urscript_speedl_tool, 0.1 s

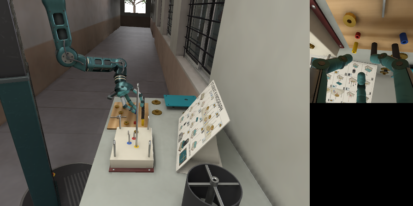R -69 488 927, 59 79 -17, 47 -16 87, 43, tips 0 -30 152, 26 15 152, -26 15 152. Base. Camera 586, 3 44 90, 100 -6 0

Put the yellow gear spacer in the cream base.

speedl(in_tool([-0.042, -0.016, 0.077, 0.12, -0.09, -0.19]), a=5)
rq_move(180)
set_thumb([0.000, 0.000, 0.000])
set_index([0.000, 0.000, 0.000])
set_middle([0.000, 0.000, 0.000])
set_base([0.000, 0.000, 0.00])
